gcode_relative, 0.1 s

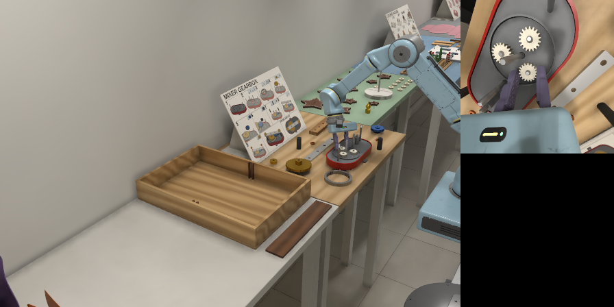R 546 64 899, -33 29 -90, 67 74 0, 30. Base. Camera -121 1568 1702, 56 -70 -46, -79 -61 -4

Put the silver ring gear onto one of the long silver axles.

G91 G1 X-0.2 Y0.6 Z9.1 A-0.5 B-0.5 C0.0 S15.7
